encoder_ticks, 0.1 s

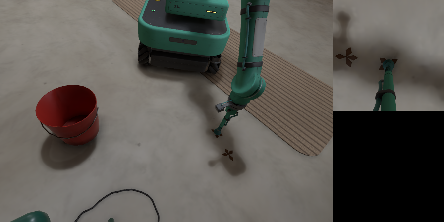R joints -20 68 19 59 -11 40 -124, 654 211 3, -1 0 -100, -73 -69 1, 40. Torso joints 5. Camera 1112 -60 685, -62 3 -78, -9 99 10
1824,2817,2266,2717,1926,2506,641,40,5

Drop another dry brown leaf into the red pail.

1824,2825,2269,2712,1930,2494,643,40,5
